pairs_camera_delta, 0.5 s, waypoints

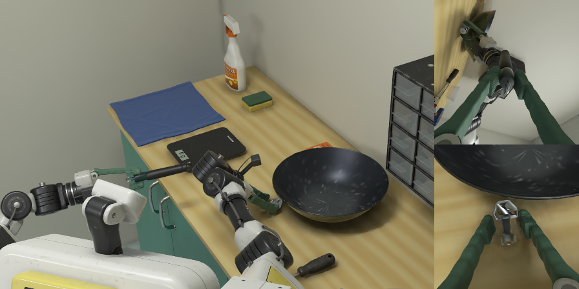R 145 169 2059, 66 42 63, 43 48 -77, 40. L -216 91 1948, 96 -23 12, -19 -94 -29, 21. Camera 1310, -7 -83 -55

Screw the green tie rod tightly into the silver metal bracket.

R: position x=+0 y=-1 z=+0 rotation rx=-0.2 ry=+0.2 rz=-0.4 grip=-40 | L: position x=-1 y=+0 z=+0 rotation rx=+0.0 ry=+0.0 rz=-0.1 grip=-20
